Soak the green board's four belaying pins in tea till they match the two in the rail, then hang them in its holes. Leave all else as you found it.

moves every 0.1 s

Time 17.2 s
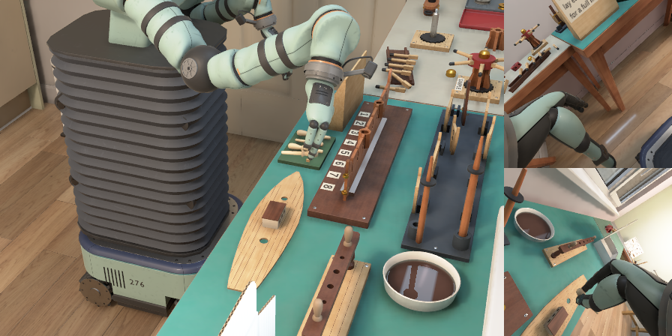C533 R522648495483598503482500402000t512530605i513550606m505536559e473634548 L507694674474596495411478539081t513510603i518411604m503410605e448675733

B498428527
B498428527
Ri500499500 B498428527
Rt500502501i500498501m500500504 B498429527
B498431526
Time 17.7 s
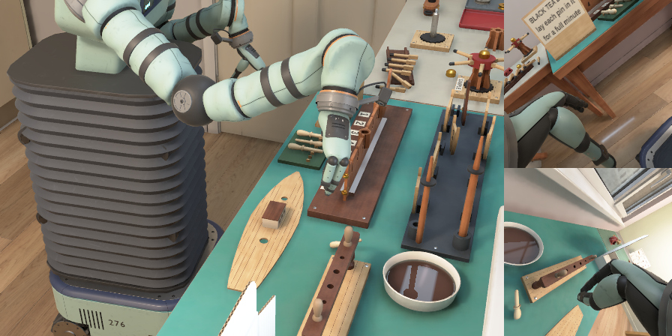C533 R527648467482598501493500400000t513535604i514546605m505536559e472634515 L492694645474596492407478530081t513510603i518411604m503410605e428675697

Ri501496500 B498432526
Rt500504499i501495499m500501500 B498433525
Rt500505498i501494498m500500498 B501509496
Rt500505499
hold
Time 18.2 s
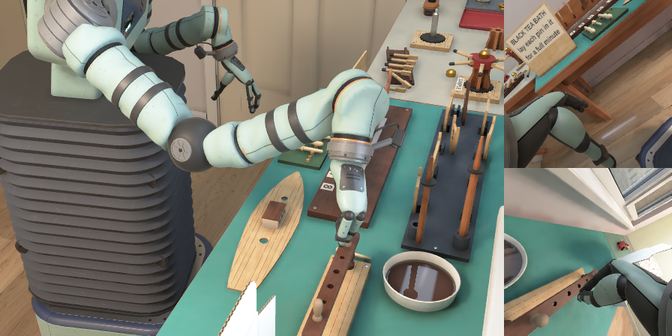C533 R528654450482598505497504400000t512535605i514544606m505536561e473636507 L486692627475597494406477524081t513510603i518411604m503410605e418674687

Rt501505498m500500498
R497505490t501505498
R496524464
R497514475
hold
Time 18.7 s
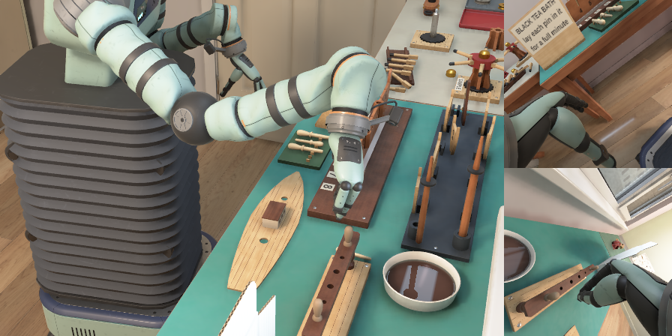C533 R529651455482598502495501400000t513535605i514544606m505536559e472634504 L490694632474596492406477527081t513510603i518411604m503410605e424675685

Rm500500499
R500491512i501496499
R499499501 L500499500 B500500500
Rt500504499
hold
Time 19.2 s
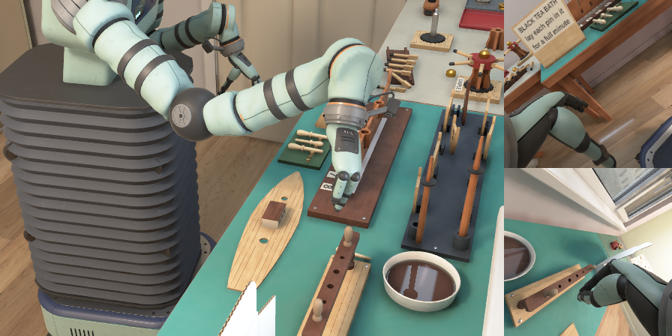C533 R529648458482598501496500400000t513535605i514544606m505536558e472635505 L489694634474596491406478527081t513510603i518411604m503410605e423675685

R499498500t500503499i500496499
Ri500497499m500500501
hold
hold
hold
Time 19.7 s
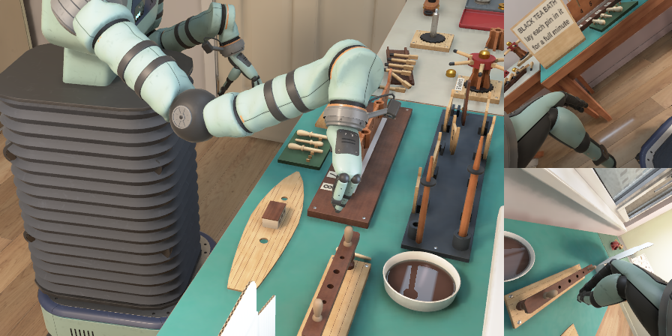C533 R529648458482598501496500400000t512534605i514543605m505536559e472634504 L489694634474596491406478527081t513510603i518411604m503410605e423675685

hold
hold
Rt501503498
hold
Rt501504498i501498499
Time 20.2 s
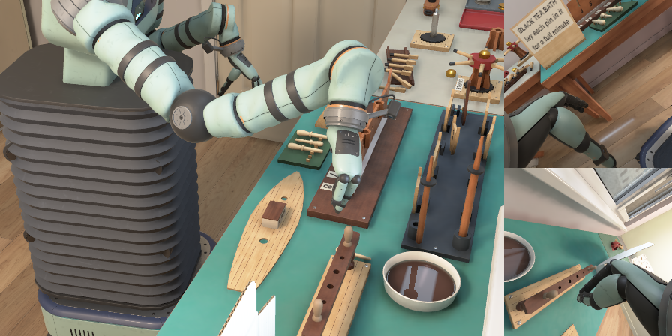C533 R529648458482598501496500400000t513534604i514543605m505536559e472634504 L489694634474596491406478527081t513510603i518411604m503410605e423675685

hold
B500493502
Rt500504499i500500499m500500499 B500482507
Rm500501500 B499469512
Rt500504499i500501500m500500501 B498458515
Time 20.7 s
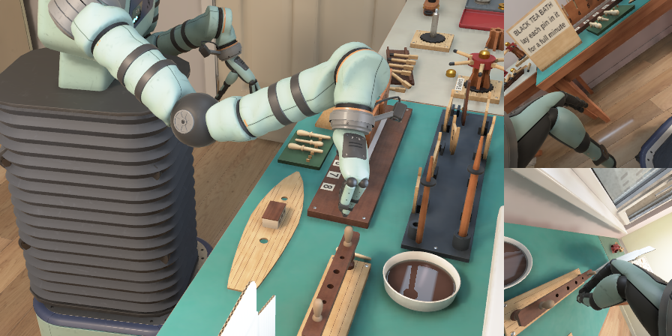C533 R531648453482598500499499400000t512533605i515542605m505537559e473634498 L486694627475596490406478524081t513510603i518411604m503410605e420675677

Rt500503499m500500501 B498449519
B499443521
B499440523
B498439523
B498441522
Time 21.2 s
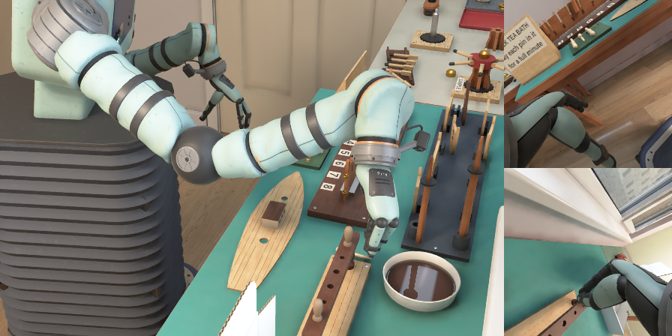C533 R538648430482598499507500400000t512533605i515542605m505537559e476634473 L478694601476596488404478516081t513510603i518411604m503410605e408675647

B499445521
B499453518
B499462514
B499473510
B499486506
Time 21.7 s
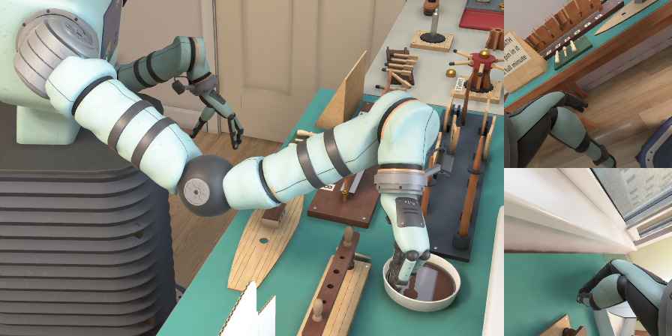C533 R543649416482598498513500401000t512533605i515542605m505537559e480634454 L475694583476596487403478511081t513510603i518411604m503410605e401675624

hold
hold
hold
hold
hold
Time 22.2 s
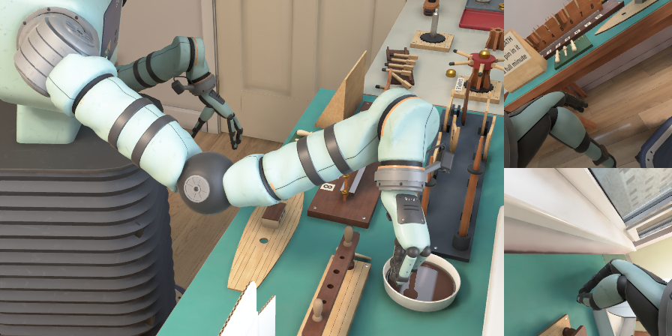C533 R543648417483598498513500401000t512533605i515542605m505537559e480634453 L474694584476596487403478511081t513510603i518411604m503410605e401675622

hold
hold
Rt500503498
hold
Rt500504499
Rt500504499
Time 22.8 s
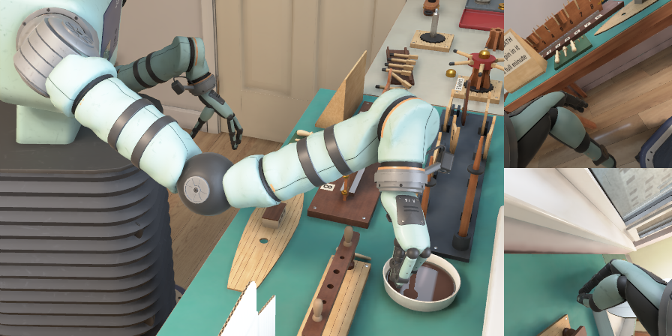C533 R543648417483598498513500401000t512533604i515542605m505537559e480634453 L474694584476596487403478511081t513510603i518411604m503410605e401675622

R498498502500498500500t500503499i500502500
R498498506500494500500t500497499i500507501m500500501
R498498510500489500500t500491500i499513501m500500503
R497498513500486500500t500490500i498517502
R496498515500484500500i498510499
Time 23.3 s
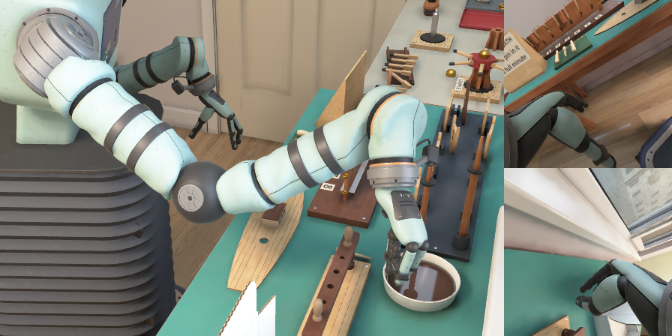C533 R543648421483598495528500404005t512526604i514551607m505537562e477638452 L474694584476596487403478511081t513510603i518411604m503410605e401675622

R496498516500482500500t500497500
R496498516500482500500
R496498516500482500500e489506491
R497498516500482500500t500501500
R497498515501482500500
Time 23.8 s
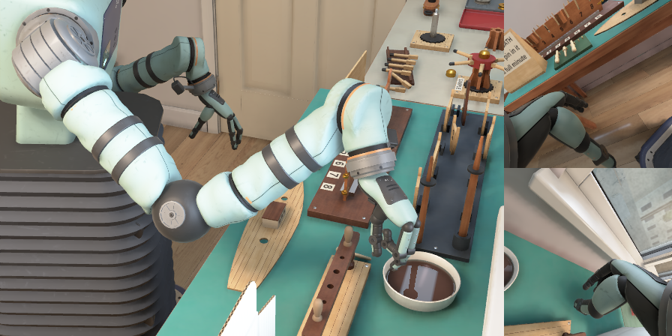C533 R542648429486598489559499419010t512523604i513556605m505537562e470644449 L474694584476596487403478511081t513510603i518411604m503410605e401675622

R496498515501482500500
R496498516500483500500
R496498515500483501500
R497498515500482501500
R497498516500482500500t501501500
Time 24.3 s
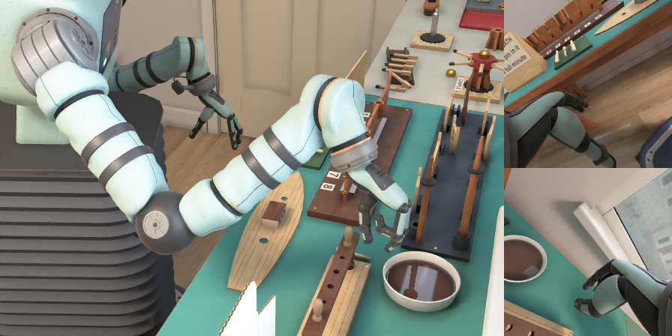C533 R540648437490598484583500444009t512524604i513556605m505537562e465646445 L474694584476596487403478511081t513510603i518411604m503410605e401675622

R496498516501482500500
R496498515501482500500e491499491
R497498515500483500500
R496499515500483500500
R496499515500482500500t500500501
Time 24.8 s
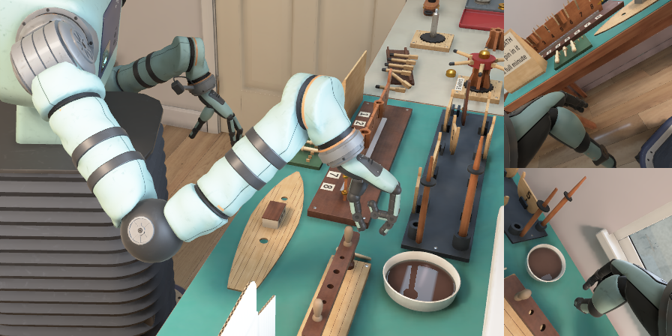C533 R539648445496598482597500475008t513525604i513556605m505537562e460646441 L474694584476596487403478511081t513510603i518411604m503410605e401675622

R496498515500482500500
R497498515501482500500
R497498515501482500500
R496498515500482500500
R496498515500482500500
